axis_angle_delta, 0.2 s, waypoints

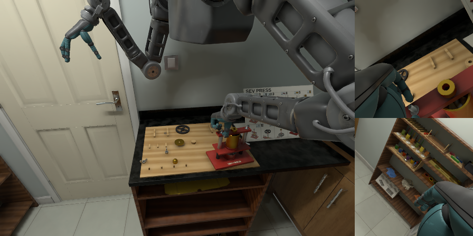R 412 -206 1342, 0 0 -100, 100 0 0, 96, tips 15 -12 123, 21 106 124, 4 106 125, -13 107 122. L -81 98 1032, 0 0 -100, 8 100 0, 14, tips 17 -27 107, 17 -67 108, 6 -44 73, -10 -40 64. Base. Camera 295 580 1465, -29 -81 -51, -94 35 -2

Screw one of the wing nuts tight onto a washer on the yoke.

right position: 0.0 0.0 0.0
left position: 0.0 0.0 0.1; gripper: 1.4; middle: 0.0 0.0 0.1; ring: 0.0 0.0 0.1
